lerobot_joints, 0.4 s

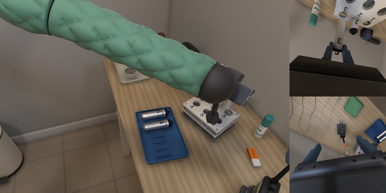R joints -8 124 20 113 124 -85 31, 606 -465 302, 0 0 -100, 0 100 0, 110. L joints 117 -2 -116 85 62 -48 87, 882 -317 170, 75 -29 -60, 36 93 0, 28. Torso joints 542. Camera 366 -277 585, 63 32 -71, 45 -89 0
{"right_j1.pos": -8.3, "right_j2.pos": 123.8, "right_j3.pos": 20.5, "right_j4.pos": 113.2, "right_j5.pos": 124.2, "right_j6.pos": -85.4, "right_j7.pos": 30.5, "right_grip.pos": 100, "left_j1.pos": 117.4, "left_j2.pos": -1.6, "left_j3.pos": -116.2, "left_j4.pos": 85.1, "left_j5.pos": 61.8, "left_j6.pos": -48.1, "left_j7.pos": 87.2, "left_grip.pos": 25, "t1.pos": 541.7}

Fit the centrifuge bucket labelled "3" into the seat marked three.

{"right_j1.pos": -8.2, "right_j2.pos": 123.7, "right_j3.pos": 20.5, "right_j4.pos": 113.3, "right_j5.pos": 124.2, "right_j6.pos": -85.5, "right_j7.pos": 30.6, "right_grip.pos": 100, "left_j1.pos": 116.4, "left_j2.pos": -2.1, "left_j3.pos": -116.6, "left_j4.pos": 84.7, "left_j5.pos": 58.8, "left_j6.pos": -48.2, "left_j7.pos": 89.6, "left_grip.pos": 0, "t1.pos": 541.6}
